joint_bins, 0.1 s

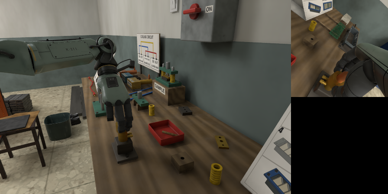R joints -46 21 69 -34 -107 113, 500 262 111, 0 0 -100, 30 -95 0, 31, tips 16 30 148, 32 80 150, 8 81 150, -13 52 68. Torso joints 827. Camera 562 -252 396, 4 93 -35, 100 -5 -3

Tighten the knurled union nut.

130 134 118 134 123 146 37 128 128 128 128 128 128 128 128 128 128 128 128 128
